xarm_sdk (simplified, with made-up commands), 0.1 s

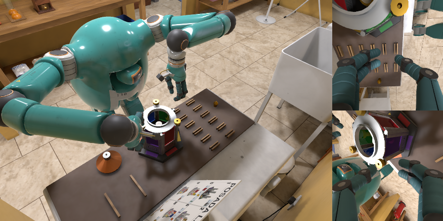R 470 -154 209, -38 45 -81, 52 -62 -59, 40, tips 0 -29 145, 12 28 146, -12 28 147. L 387 74 187, 0 -1 -100, -99 11 0, 26, tips 0 22 146, 12 -21 147, -12 -21 147. Base. Camera 847 -362 777, -51 44 -74, 65 76 0
right.set_servo_cartesian([469.6, -154.2, 208.8, -144.0, -0.2, 40.0])
right.set_gripper_position(270)
right.move_thumb(0.0, -29.1, 145.3)
right.move_index(11.5, 28.1, 146.5)
right.move_middle(-11.5, 28.0, 146.7)
left.set_servo_cartesian([387.3, 74.4, 186.7, -179.9, -0.4, -96.4])
left.set_gripper_position(175)
left.move_thumb(0.0, 22.0, 145.9)
left.move_index(11.5, -21.2, 147.0)
left.move_middle(-11.5, -20.9, 146.7)
base.move(0.0, 0.0, 0.0)

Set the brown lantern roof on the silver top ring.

right.set_servo_cartesian([441.0, -190.8, 182.4, -155.6, -0.1, 39.9])
right.set_gripper_position(271)
right.move_thumb(0.0, -29.5, 145.0)
right.move_index(11.5, 28.3, 146.4)
right.move_middle(-11.5, 28.7, 146.1)
left.set_servo_cartesian([401.8, 128.9, 161.6, -180.1, -0.1, -96.4])
left.set_gripper_position(178)
left.move_thumb(0.0, 22.2, 145.8)
left.move_index(11.5, -21.3, 146.4)
left.move_middle(-11.5, -21.2, 146.6)
base.move(-0.1, 0.0, 0.0)
